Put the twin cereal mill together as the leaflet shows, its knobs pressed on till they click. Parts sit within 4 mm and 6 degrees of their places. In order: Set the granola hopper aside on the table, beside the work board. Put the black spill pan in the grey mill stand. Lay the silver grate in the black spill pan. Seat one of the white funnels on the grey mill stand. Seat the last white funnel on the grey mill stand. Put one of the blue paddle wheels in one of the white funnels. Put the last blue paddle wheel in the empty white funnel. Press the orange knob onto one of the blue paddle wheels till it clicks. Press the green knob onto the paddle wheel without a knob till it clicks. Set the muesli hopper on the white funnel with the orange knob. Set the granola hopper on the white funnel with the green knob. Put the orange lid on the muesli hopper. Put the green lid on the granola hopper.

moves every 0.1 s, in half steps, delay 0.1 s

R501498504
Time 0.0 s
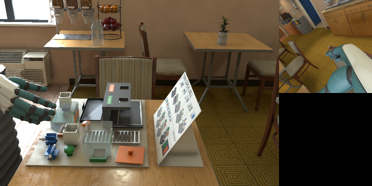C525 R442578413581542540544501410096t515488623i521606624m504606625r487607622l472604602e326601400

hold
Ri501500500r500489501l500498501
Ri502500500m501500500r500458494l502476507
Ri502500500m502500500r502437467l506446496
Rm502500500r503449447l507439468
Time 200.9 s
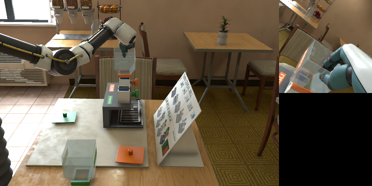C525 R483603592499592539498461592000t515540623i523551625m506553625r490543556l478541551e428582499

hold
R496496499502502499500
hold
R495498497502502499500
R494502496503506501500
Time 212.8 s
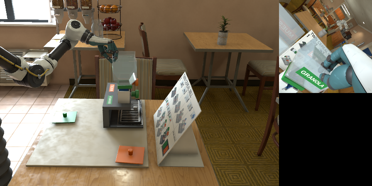C525 R470603567541589478591461511000t514540624i524551625m506552625r490542556l478542551e391602512

hold
R497494499
R497496499500502500500
R499500498502508499500
R499502498503512501500
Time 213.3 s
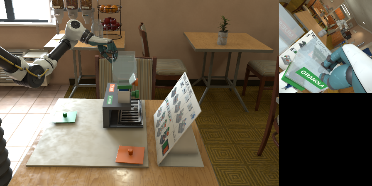C525 R470603567540589478592461510000t514540624i524551625m506552625r490542556l478542551e391601513

R497502499503512501500
R497504499503508501500
R497512499
R497518497
R495518497
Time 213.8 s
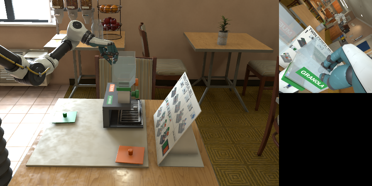C525 R471606567537590477593462503000t514540624i524551625m506552625r490542556l478542551e391601513

R496512499
hold
R497498499
hold
hold
hold
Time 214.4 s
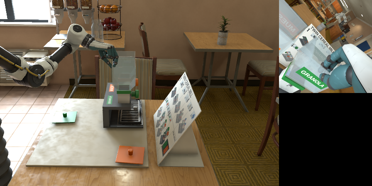C525 R470609567537590477593462503000t514540624i524551625m506552625r490542556l478542551e391601513

Rt506529486i496485493m499484490
Rt502512496i498494498m500493497
Rt500499500i500501500m500501500
Rt500497500i501503500m500503500
R497498499t500496500i501504500m500505500
Rt501489500i501514501m500513499r500498503l500499501
